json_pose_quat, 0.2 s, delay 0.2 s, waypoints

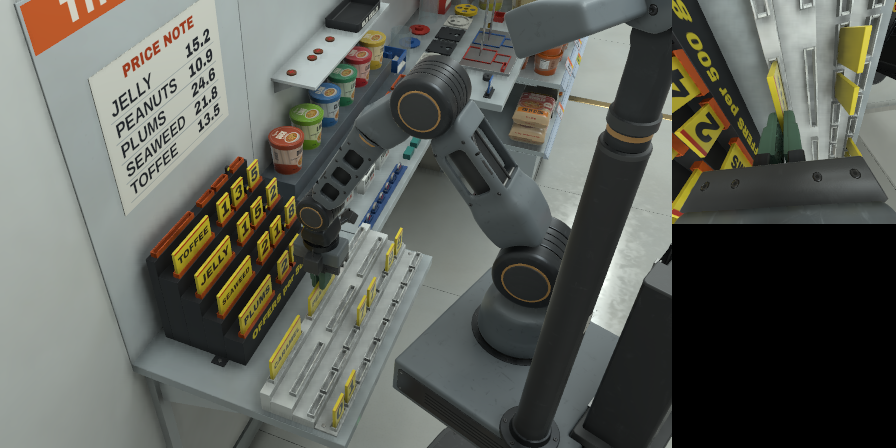R 440 97 913, 1 0 -100, -95 -32 -1, 5. Base. Camera -229 786 1897, 51 -56 -66, -74 -67 0
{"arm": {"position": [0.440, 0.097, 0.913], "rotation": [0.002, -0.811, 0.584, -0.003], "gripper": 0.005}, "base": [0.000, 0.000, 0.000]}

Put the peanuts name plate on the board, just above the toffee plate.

{"arm": {"position": [0.440, 0.097, 0.933], "rotation": [0.001, -0.813, 0.582, -0.005], "gripper": 0.000}}
